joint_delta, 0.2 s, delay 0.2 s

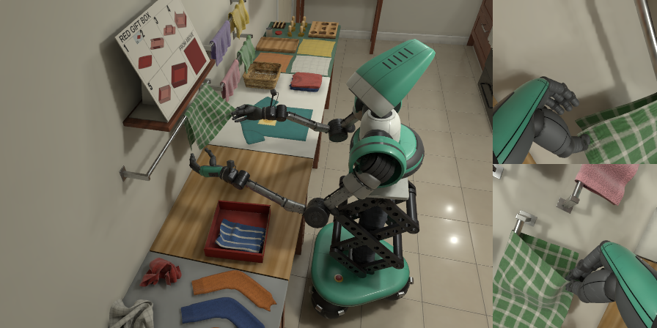R joints 32 13 -20 105 -7 -40 130, 669 -103 298, 72 68 11, 69 -69 -23, 0, tips 15 43 124, 22 51 126, 6 47 123, -13 47 122, -28 49 109. L joints 40 15 -14 77 37 -14 89, 745 160 262, 62 -76 20, -79 -60 16, 47, tips 15 -16 124, 21 -78 125, 4 -78 125, -12 -79 121, -28 -81 109. Torso joints 256. Base. Camera 195 1247 1303, 22 -70 -68, -97 -25 -6

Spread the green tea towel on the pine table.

R500500500500501499500500t506543473i496473486m499492496r500501500l500500500 L553543405446597557489501t500501500i500499500m500500500r500499500l500500500 B500500500
